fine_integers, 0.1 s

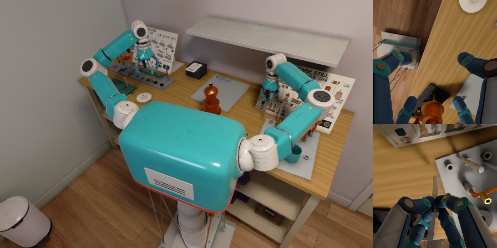R 541 -230 1029, 1 0 -100, -92 -38 -1, 4, tips 0 -9 123, 9 0 123, 0 9 123, -9 0 123. L 394 382 1177, 0 0 -100, 57 82 0, 80, tips 0 47 123, 47 0 123, 0 -46 123, -47 0 123. Base. Camera -469 -287 1798, 63 35 -70, 41 -91 -8
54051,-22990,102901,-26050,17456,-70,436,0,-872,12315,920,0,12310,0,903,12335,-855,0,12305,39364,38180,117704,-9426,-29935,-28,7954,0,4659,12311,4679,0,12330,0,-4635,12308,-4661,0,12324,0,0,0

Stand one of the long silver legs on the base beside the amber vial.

51289,-18980,104401,-26070,17454,-41,0,0,8,11843,-363,0,11542,0,-465,11559,457,0,11547,39357,38181,117699,-9426,-29932,-25,7996,0,4674,12311,4707,0,12332,0,-4669,12309,-4635,0,12317,-3,-2,1
